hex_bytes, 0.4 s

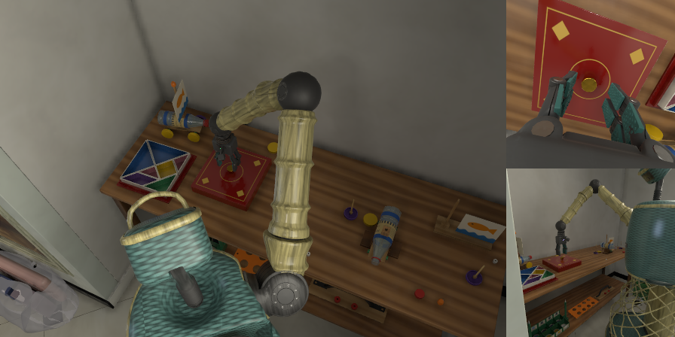R -208 1456 1055, 0 100 -1, -91 0 42, 56. Camera 2309, -6 82 57, 100 8 0

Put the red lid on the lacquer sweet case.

7EB7CA81A8008008017FF
